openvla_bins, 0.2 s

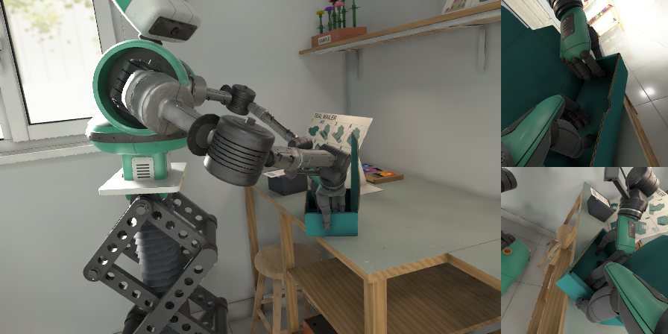R 204 155 974, 11 98 16, 6 -17 98, 3, tips 17 38 123, 20 56 123, 4 55 122, -12 54 120, -27 59 109. L 230 134 1113, 12 97 20, -56 -10 82, 17, tips 15 -32 124, 21 -63 125, 4 -64 125, -12 -63 122, -28 -66 109. Base. Camera 422, -9 -97 -23

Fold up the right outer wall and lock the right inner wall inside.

128 126 128 128 128 128 1 128 128 128 128 128 128 128 128 128 128 128 128 128 128 128 127 121 128 128 126 128 62 128 128 128 128 128 128 128 128 128 128 128 128 128 128 128 128 128 128
